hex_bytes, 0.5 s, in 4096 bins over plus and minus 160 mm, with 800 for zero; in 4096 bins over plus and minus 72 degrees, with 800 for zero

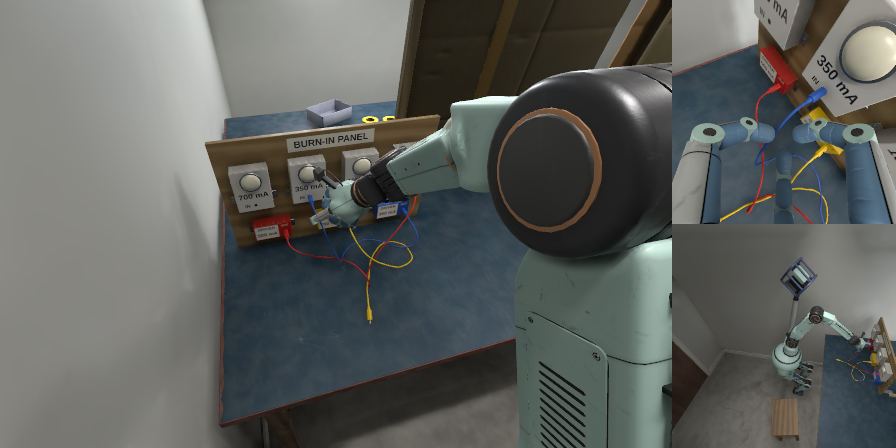R -28 472 538, -54 74 41, 70 11 71, 23, tips 0 -20 132, 16 10 133, -17 9 132. Base. Head -16 43. Camera 1408, 0 68 73, 100 0 0

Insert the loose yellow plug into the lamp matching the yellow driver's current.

4EA7C57459627162E2D7B80080C801800800800800800800800800800800800
